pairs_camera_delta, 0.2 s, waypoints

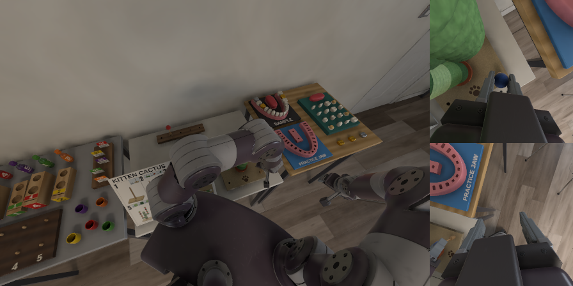R 492 182 678, 31 24 92, 71 58 -39, 78. L 259 122 846, 15 19 97, 93 29 -21, 31. Base. Head 25 57. Camera 886, 0 -55 -84

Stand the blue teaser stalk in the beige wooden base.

R: position x=-1 y=+0 z=+0 | L: position x=+0 y=+2 z=+5 rotation rx=+0.2 ry=+0.1 rz=+0.1 grip=-4 | base forward=+0 left=+0 turn_left=+0.0
